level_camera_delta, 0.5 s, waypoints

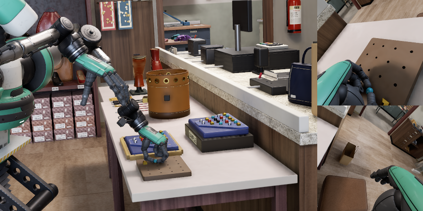R -163 262 1408, 0 100 0, 99 0 -16, 96, tips 15 -12 123, 21 106 124, 4 106 125, -13 107 122, -28 104 102. L -42 576 1814, -1 100 -1, -93 -1 36, 2, tips 18 -34 106, 18 -58 108, 6 -43 70, -10 -40 63, -21 -39 56. Camera 590, -1 20 98, 100 6 0

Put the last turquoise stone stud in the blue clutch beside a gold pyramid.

R500500500 L508458535500486500499t499499500i500504499m500499496r500499496l500498497
